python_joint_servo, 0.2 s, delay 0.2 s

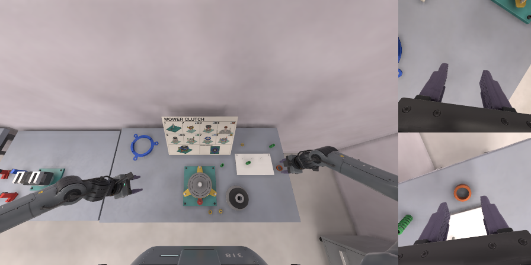R joints 69 70 -121 85 -40 -3 22, 342 -521 63, 0 0 -100, -99 12 0, 54. L joints 79 88 -131 128 -30 -15 -139, 242 320 158, 12 -33 -94, -94 -34 0, 55. Torso joints 642. Base. Head 0 67. Camera 218 0 901, 39 0 -92, 0 -100 0
right.servo_j([1.209, 1.225, -2.105, 1.488, -0.692, -0.051, 0.392])
right.gripper.move(0.054)
left.servo_j([1.381, 1.542, -2.279, 2.233, -0.526, -0.254, -2.418])
left.gripper.move(0.055)
torso.move(0.642)
base.move(0.000, 0.000, 0.000)
head.move(-0.001, 1.169)

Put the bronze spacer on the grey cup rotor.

right.servo_j([1.186, 1.205, -2.106, 1.457, -0.668, -0.045, 0.392])
left.servo_j([1.382, 1.543, -2.278, 2.234, -0.528, -0.253, -2.418])
